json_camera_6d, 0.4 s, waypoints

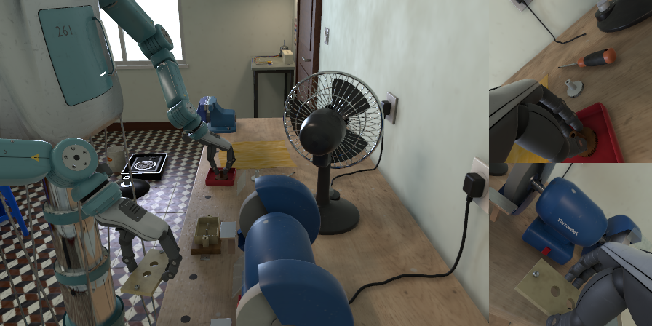R -161 181 687, 2 91 40, 98 7 -21, 49, tips 15 13 125, 21 76 125, 4 77 125. L -73 23 1281, 5 92 39, -97 14 -21, 11, tips 15 -32 125, 22 -56 126, 4 -59 125. Base. Camera 577, -2 -91 -41
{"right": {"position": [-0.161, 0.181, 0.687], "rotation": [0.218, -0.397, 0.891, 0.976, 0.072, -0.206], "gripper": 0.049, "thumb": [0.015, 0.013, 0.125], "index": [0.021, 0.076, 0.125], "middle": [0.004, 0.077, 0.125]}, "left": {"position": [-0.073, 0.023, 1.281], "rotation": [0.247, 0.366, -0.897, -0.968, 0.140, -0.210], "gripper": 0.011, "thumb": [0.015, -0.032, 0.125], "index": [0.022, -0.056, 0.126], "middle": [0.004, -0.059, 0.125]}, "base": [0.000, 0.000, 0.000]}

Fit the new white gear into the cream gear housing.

{"right": {"position": [-0.161, 0.181, 0.687], "rotation": [0.218, -0.397, 0.891, 0.976, 0.072, -0.206], "gripper": 0.035, "thumb": [0.016, 0.031, 0.122], "index": [0.020, 0.065, 0.123], "middle": [0.004, 0.070, 0.123]}, "left": {"position": [-0.073, 0.023, 1.280], "rotation": [0.247, 0.366, -0.897, -0.968, 0.140, -0.209], "gripper": 0.031, "thumb": [0.015, -0.023, 0.125], "index": [0.021, -0.070, 0.126], "middle": [0.004, -0.069, 0.125]}, "base": [0.000, 0.000, 0.000]}
